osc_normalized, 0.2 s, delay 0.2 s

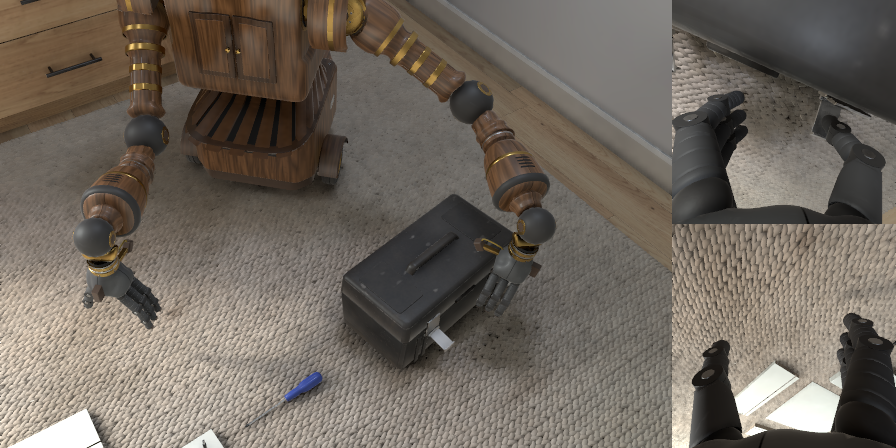R 668 -127 177, 0 0 -100, 0 100 0, 126, tips 0 -75 145, 23 74 147, 0 74 147, -23 74 147. L 415 674 142, 0 -16 -99, -96 28 -4, 89, tips 0 55 145, 23 -52 147, 0 -52 147, -23 -52 147. Camera 1433 490 1416, -66 -13 -74, -20 98 1

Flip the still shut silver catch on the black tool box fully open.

[0.007, 0.009, 0.000, 0.000, 0.000, 0.004, -1.00, 0.000, 0.000, 0.000, 0.000, 0.000, 0.000, 0.000, 0.000, 0.000, 0.000, 0.000, 0.000, -0.004, 0.021, -0.064, 0.000, 0.000, 0.004, -0.40, 0.000, 0.000, 0.000, 0.000, 0.000, 0.000, 0.000, 0.000, 0.000, 0.000, 0.000, 0.000]
